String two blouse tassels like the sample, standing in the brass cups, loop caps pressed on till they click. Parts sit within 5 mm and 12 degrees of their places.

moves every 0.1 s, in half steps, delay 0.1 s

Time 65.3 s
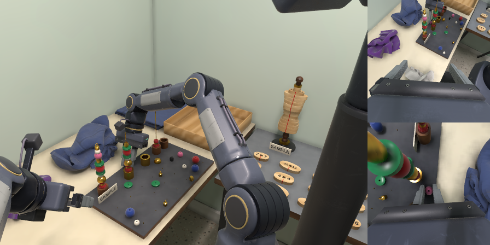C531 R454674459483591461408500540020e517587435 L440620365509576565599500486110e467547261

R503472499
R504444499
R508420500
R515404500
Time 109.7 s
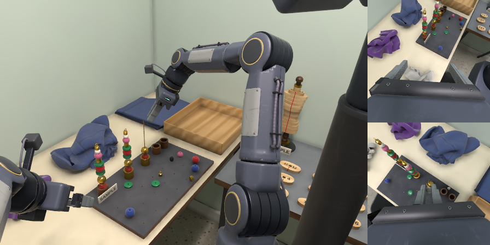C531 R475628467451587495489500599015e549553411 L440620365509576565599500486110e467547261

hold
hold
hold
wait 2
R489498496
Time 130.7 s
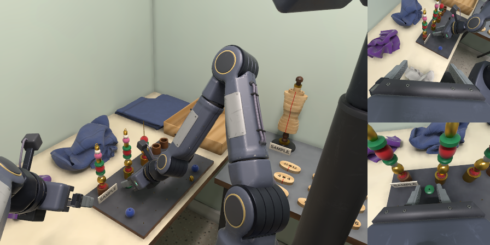C531 R459672436436564542555500584041e534567427 L440620365509576565599500486110e467547261

R497514503
R500504500
R501500498
hold
R501500498501500498495
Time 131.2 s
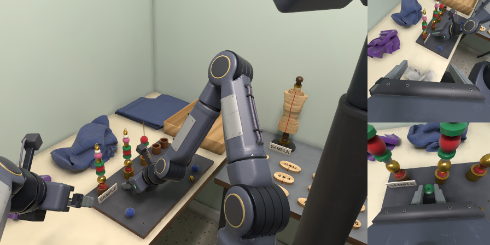C531 R458674437436564542555501583026e533569428 L440620365509576565599500486110e467547261

hold
R501500498500500500500
hold
hold
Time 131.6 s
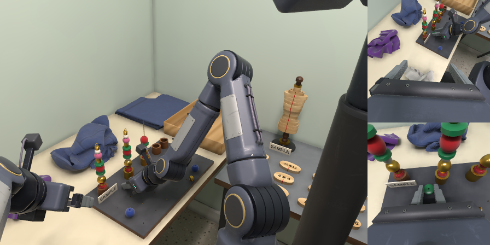C531 R458674437436564542555500583026e533569428 L440620365509576565599500486110e467547261

R501488498
R503472499
R512452508499496497500
R523440520497490495500
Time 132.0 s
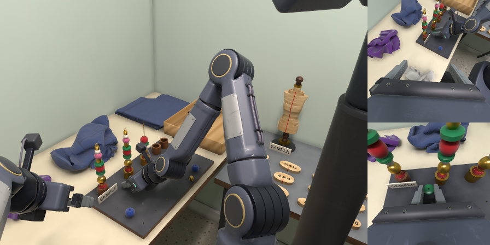C531 R458671437436564542555500584026e536564424 L440620365509576565599500486110e467547261

R536434534496482492500
R542432540494476492500
R542440534494476492500
R536454526498480493500
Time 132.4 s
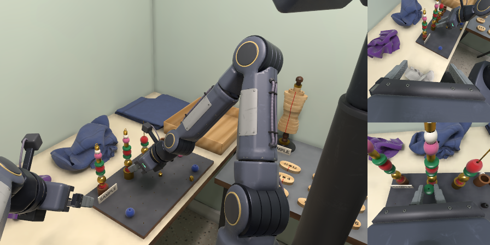C531 R464659443435568533545501589026e549556415 L440620365509576565599500486110e467547261

R529460522500482494500
R527462521499482496500
R530450526499478497500e567516494
R533430535498472499500e566518491
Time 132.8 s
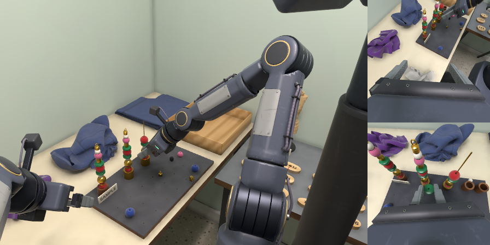C531 R471650449434572522532500595026e563556411 L440620365509576565599500486110e467547261

R528416544499468504500
R518420551501474509500
R505432552502482513500
R497448545502488513500
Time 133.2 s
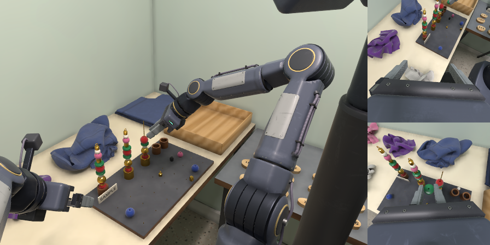C531 R477634458430571509512500599026e576561411 L440620365509576565599500486110e467547261

R494466534501494511500
R493478521500498508500
R496488511501500504500
R499494504501500503500
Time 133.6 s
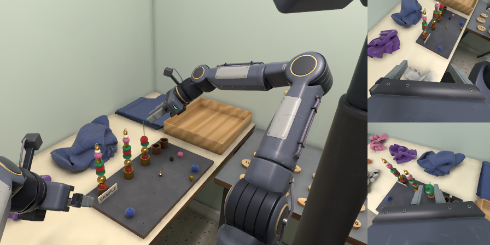C531 R475626467424565505506500600026e578566416 L440620365509576565599500486110e467547261

hold
hold
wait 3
R501496496
hold
